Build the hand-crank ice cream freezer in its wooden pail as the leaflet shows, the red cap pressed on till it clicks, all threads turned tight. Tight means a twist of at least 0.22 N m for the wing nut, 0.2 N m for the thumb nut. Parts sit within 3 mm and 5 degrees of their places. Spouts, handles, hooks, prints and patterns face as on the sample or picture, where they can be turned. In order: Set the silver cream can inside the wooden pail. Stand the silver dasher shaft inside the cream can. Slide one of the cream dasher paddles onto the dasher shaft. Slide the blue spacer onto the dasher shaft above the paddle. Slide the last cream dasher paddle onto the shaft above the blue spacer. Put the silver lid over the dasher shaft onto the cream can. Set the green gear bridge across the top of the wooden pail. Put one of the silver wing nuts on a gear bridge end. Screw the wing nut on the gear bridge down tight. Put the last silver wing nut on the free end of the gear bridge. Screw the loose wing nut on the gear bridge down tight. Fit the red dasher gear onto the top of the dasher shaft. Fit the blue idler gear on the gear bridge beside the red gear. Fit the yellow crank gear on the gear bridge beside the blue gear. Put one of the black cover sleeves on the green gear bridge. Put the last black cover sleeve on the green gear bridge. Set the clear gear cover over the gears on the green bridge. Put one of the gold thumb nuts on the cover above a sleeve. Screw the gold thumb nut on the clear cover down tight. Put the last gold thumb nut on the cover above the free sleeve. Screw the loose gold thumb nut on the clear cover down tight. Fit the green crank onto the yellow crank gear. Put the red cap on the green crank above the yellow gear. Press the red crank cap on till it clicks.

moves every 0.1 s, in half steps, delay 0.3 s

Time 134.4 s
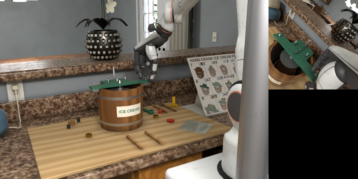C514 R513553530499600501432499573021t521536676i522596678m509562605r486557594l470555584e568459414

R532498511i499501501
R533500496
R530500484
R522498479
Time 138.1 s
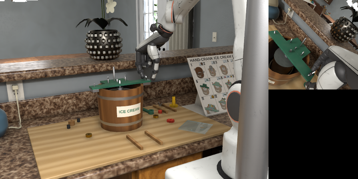C514 R515553535500600501430500571018t522541676i521597678m509562605r486557594l470555584e567460419

R496498501501484502500t500501501i500499501m500500502r500500502l500500502
R498500501498486501500i499502502
R496500501498486501500t499497502
Rt500502501i500497501
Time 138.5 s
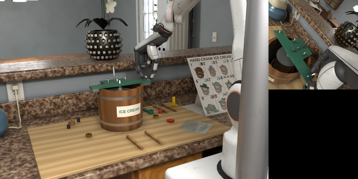C514 R513553536500600501420499560005t522547674i523586676m509561601r486557591l470556582e567461423

R502498499500498500500t500501500i500498500
R501498497t500505499i500494498m500500499r500500499l500500499
Rt500510498i501489497m500500496r500500496l501500496
Rt501513497i502487497m500500495
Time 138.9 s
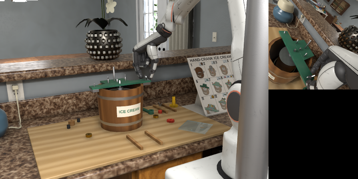C514 R513554537500600500416500555009t522545677i522589679m509562605r486557594l470556585e567462425

Rt500498501i500503501m500500502r500500501l500500501
R502498499500508500500t501500500i499502501
R502500499500522500500t500502500i499500500m500500501r500501500l500500501
R501500497500532500500t500505499i500496499m500500497r500501497l501500498
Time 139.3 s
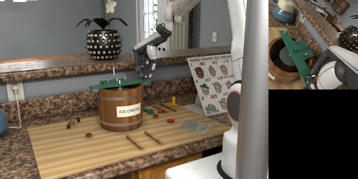C514 R513554537500600500416500555000t522551675i523580677m509562601r486557591l470556581e566462425

R500500496500534500500t500505499i501496499m500500496r500500496l501500497
R501498497500536500500t501506499i501495499m500500496r500500496l500501497
R501498497502536499500t502507498i501494498m500500496r500501496l500501497
R501500497502534499500t503508498i501493498m500500496l500501497
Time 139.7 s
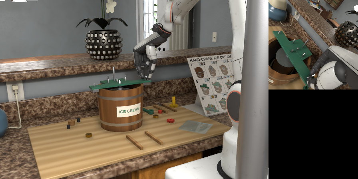C514 R513554537500600500427500569000t521551676i523582677m509562602r486558591l470556582e567461421

R501500497502536499500t503509497i501492497m500500496r500501496l501501497
R501500497502536499500t503510497i501491497m500500496r500501496l501501497
R501500497500534500500t502509498i501492498m500500496r500501496l500501497
R501500497499534498500t502508498i501493498m500500496r499501496l500501497
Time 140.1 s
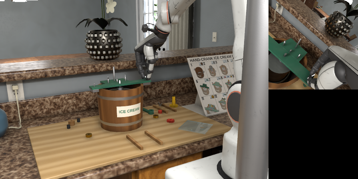C514 R513554536500600500452500587000t521552676i523581677m509562597r486558586l470557578e567460416

R501500497501536497500m500500496l500501497
R501500497501536497500t502506499i500495499m500501497r499501497
R502500499500536500500t503504499i500497499r500502499
R502500499500536500500t503502499i500498499m500501500r500501501l501500501
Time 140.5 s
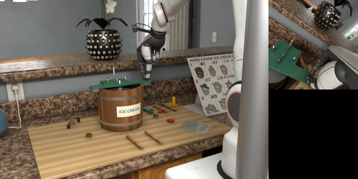C514 R513554536500600500476500597000t520552676i523581677m510562592r486559581l469559574e566459414

R502500499499536498500t503502500i500499500m500500503r500500503l501499502
R502500499499536498500t503501500i500501500m499499505r500498504l501498504
R501500497501536497500t503503500i500499500m499499505r500498504
R502500499501536497500t503502500r500499503l501499503
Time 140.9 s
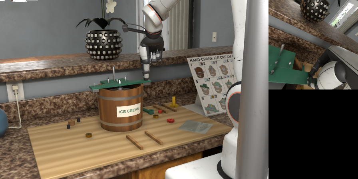C514 R513554536499600500503500600001t520551676i523582678m510563591r486560582l469559574e564460415

R502500499499536498500i499500500m500500503r500500502
R502500499499536498500t502501500m500500503r500500503l501499502
R502500499499536498500i499501500m500500503r500499503l500499502
R502500499499536498500t503501500m500500503r500499503l500499502
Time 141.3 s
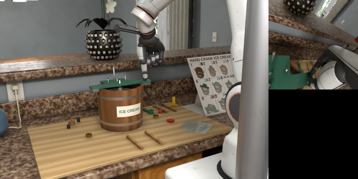C514 R513554536499600501527500596001t520550677i523582678m509562596r486558586l470557578e561461418

R501500497500536500500m500500503l500500502
R503502497500536500500m500500503r500500502l501500502
R504500499497534499500t504500500r500500502
R502500499497536499500l501500501
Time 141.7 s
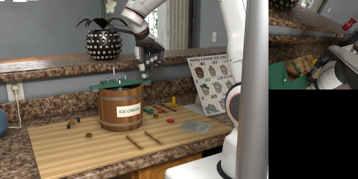C514 R513554536500600501552500586002t518550677i523583678m509562600r486558589l469556580e556462422

R501502497499536498500t503501500m500500501r500500501l500500501
R503500497499536498500
R503500497498536501500m500500501r500500501
R503502497498536501500
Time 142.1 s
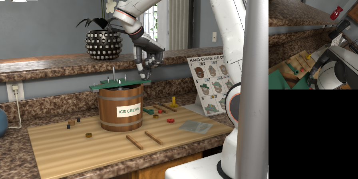C514 R513554536500600501573500569003t517549677i523583678m509562602r486558591l470556582e551466428

R503500497497536499500
R501500497497536499500
R501502497498536501500
R503502497500536500500m500500501l501500501
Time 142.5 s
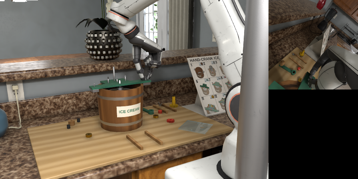C514 R513554537499600501588500547003t516548677i523583678m509562603r486558592l469556583e546470434

R503500497499536498500
R501500497497532499500
R501502497498522501500
R503502497498516501500
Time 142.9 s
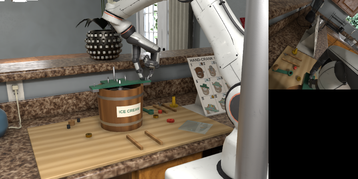C514 R513554537500600501598500522003t514548677i523583678m509562604r486558592l470556583e541475441

R503500497498514501500
R501502497498514501500
R501502497500514500500
R500500496500510500500
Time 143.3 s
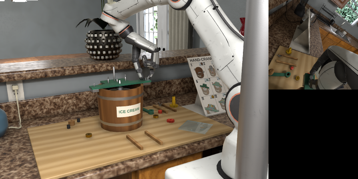C514 R513554537500600501600500507003t512548676i523583678m509562604r486558592l470556584e540478445

R500500496498506501500
hold
hold
R501498497500500500500
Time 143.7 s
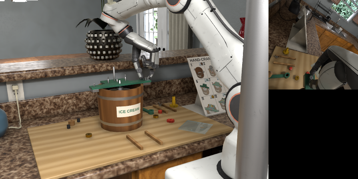C514 R513554537500600501600500500003t511549676i523584678m509562604r486558592l470556584e539480446

hold
hold
hold
R502498499500500500500
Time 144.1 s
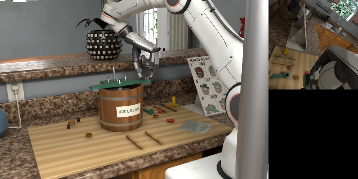C514 R513554537500600500600500501003t512549676i523584678m509562604r486558592l470556584e539480446

hold
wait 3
R503500497500498500500t510500500i500501500
R502500495500490500500t510494500i499506500r500500501
R500500496500478500500t509489500i498512500m500500501l500500501
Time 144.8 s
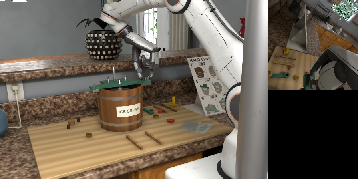C514 R513554537500600500600500502003t512549676i523584678m509562604r486558592l470556584e539480446

R500498496500470500500t508488501i498513501r500499501
R503496497500474500500t507490501i498513501
R504496499501482502500i499505500
R502498499501490502500t501499500i500501500
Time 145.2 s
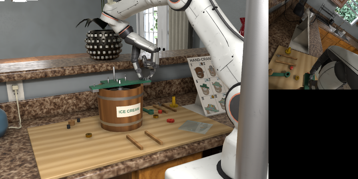C514 R513554536500600500598500518017t520539676i522593678m509562605r486557593l470556584e541476442

R501498497500496500500t499501500
Ri500499500
hold
R504496499t500503500i500496500
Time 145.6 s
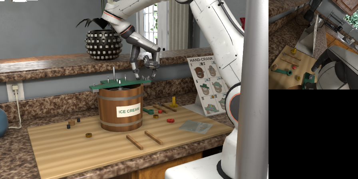C514 R513554536500600500596500526024t522535677i521598678m509562605r486557593l470556585e543474439

R504484499t500509500i500490500
R501472502t500503499i500496499
R494462513503498501500t500513497i501488497m500500498r500501498l500500498
R491462531503496501500t499503500i500496500m500500501r499500500l501500500
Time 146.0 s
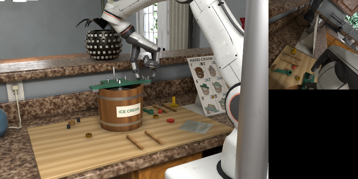C514 R513552536500600500596500527018t522539677i522594679m509562605r486557593l470556585e543474439

R487490556503494501500t500501501i500499501r500500501
R489526577503490503500t500499501i500501501l500500501
R506556577503488503500t501504499i501494499m500500499r500501500
R524572568505488502500t501515496i502485495m500500495r500500496l500500497
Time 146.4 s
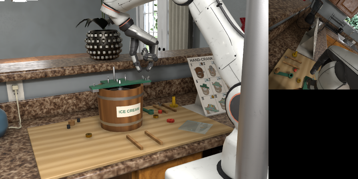C514 R510547546499600501595500530008t521545676i522587678m509562606r486557594l470556584e540477443

R537578558504488500500t500501500i500499500m499500500r499500500l501500500
R545578556503488501500t500505499i500497499m500500498r500500498l501500498
R550576558502490499500t499493502i498510503m500500503r500500502l500500502
R552576557502490499500
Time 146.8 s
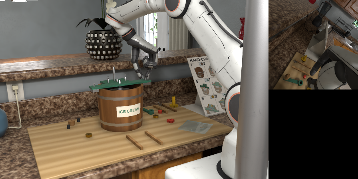C514 R515563560499600502592500539000t522552675i523579676m509562604r486557592l470556583e540484452

R552574557500488500500r500500502
R552570557500490500500t500498501
R549564554502492499500
R543560546502492499500
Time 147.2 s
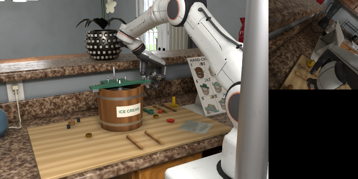C514 R526579573499600500589500546005t521547676i522586678m509562606r486557594l469556585e542491460

R529544530502494499500
R516528513502496499500
R506514504
R502504499
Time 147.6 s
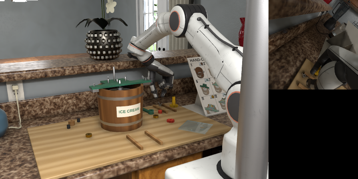C514 R533590581500600500587500550006t521547677i522586678m509562606r486557594l469556585e545499467

hold
hold
R500500500
R497502503
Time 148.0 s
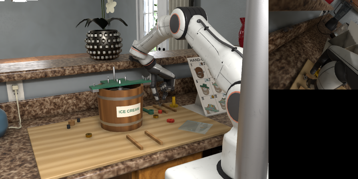C514 R534592582500600500586500551006t521547677i522586678m509562606r486557594l469556585e545499468

R496502506
R497502508
R498502507
R498506507
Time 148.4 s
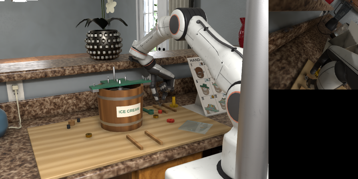C514 R533593583500600500586500551006t521547677i522586678m509562606r486557594l469556585e544501469

R497504508500502500500
R497504508
R496504506
R496502506
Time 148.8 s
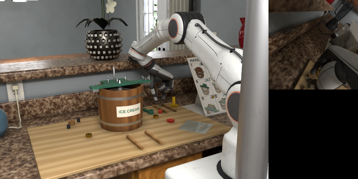C514 R532594585500600500587500550006t521547677i522586678m509562606r486557594l469556585e544504470

R498504505
R499508503
R502510499
R501508497
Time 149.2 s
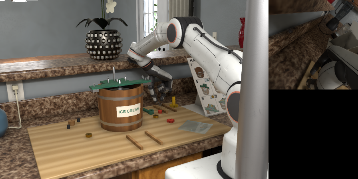C514 R531595587500600500587500550006t521547677i522586678m509562606r486557594l469556585e543507472

R501508497
R501510497
R502510499
R502510499
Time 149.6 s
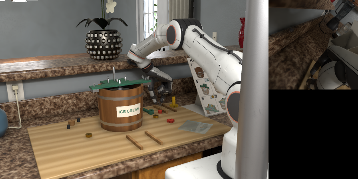C514 R531598587500600500587500550006t521547677i522586678m509562606r486557594l469556585e543508472

R501510497
R501508497
R501498497
hold
